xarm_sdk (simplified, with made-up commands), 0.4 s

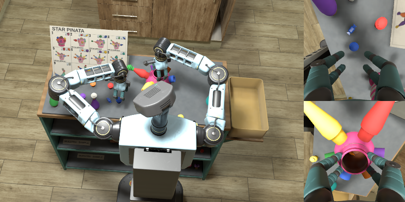R 489 4 1031, 1 0 -100, 95 33 1, 53, tips 19 -34 130, 19 36 131, -19 36 131, -19 -34 131. L 389 199 963, 0 -1 -100, 98 -18 0, 44, tips 19 30 131, 19 -31 131, -19 -30 131, -19 30 131. Base. Camera -635 45 2566, 53 -1 -85, 5 -100 4
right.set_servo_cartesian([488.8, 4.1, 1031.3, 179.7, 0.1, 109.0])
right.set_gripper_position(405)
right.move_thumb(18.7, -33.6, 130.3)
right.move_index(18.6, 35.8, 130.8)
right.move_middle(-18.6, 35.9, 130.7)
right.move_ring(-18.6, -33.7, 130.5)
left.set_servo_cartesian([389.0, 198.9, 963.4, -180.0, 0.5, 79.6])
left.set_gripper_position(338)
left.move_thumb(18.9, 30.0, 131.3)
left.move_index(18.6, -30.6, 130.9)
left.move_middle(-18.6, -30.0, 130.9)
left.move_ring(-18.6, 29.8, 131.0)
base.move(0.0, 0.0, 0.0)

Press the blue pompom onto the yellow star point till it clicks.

right.set_servo_cartesian([488.0, 3.9, 1025.7, 179.9, 0.2, 109.0])
right.set_gripper_position(293)
right.move_thumb(18.1, -22.7, 129.5)
right.move_index(20.6, 14.8, 126.8)
right.move_middle(-16.6, 13.9, 126.7)
right.move_ring(-16.6, -15.1, 127.4)
left.set_servo_cartesian([388.7, 199.1, 955.1, -180.1, 0.2, 79.7])
left.set_gripper_position(336)
left.move_thumb(18.9, 30.4, 131.3)
left.move_index(18.6, -30.4, 130.9)
left.move_middle(-18.6, -30.1, 130.8)
